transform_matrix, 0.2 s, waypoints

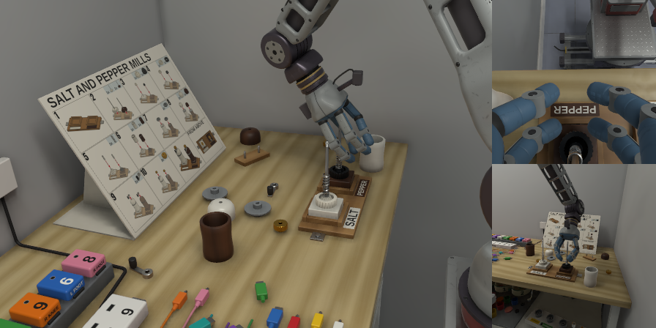R 574 -317 950, -58 0 -82, -1 100 0, 24, tips 19 -20 147, 18 20 147, -18 20 147, -18 -20 147. Base. Camera 435 616 1376, 34 -83 -44, -93 -36 -6
matrix: -0.816 -0.011 -0.578 0.574 -0.011 1.000 -0.003 -0.317 0.578 0.004 -0.816 0.950; gripper: 0.024; thumb: 0.019 -0.020 0.147; index: 0.018 0.020 0.147; middle: -0.018 0.020 0.147; ring: -0.018 -0.020 0.147
base: 0.000 0.000 0.000

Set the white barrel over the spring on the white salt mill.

matrix: -0.830 -0.002 -0.558 0.551 -0.003 1.000 0.000 -0.319 0.558 0.002 -0.830 0.965; gripper: 0.031; thumb: 0.019 -0.025 0.147; index: 0.018 0.025 0.147; middle: -0.018 0.025 0.147; ring: -0.018 -0.025 0.147
